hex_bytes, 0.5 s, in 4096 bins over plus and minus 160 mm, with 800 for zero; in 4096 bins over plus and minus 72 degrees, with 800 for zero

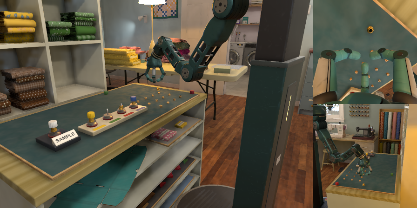R -13 291 1285, 0 100 -1, 84 -1 -55, 26, tips 0 -21 136, 18 10 137, -18 11 136. Base. Camera 1145, 0 32 95, 100 1 0

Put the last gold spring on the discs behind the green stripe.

A84765A118087FD874D3B800800800800800800800800800800800800
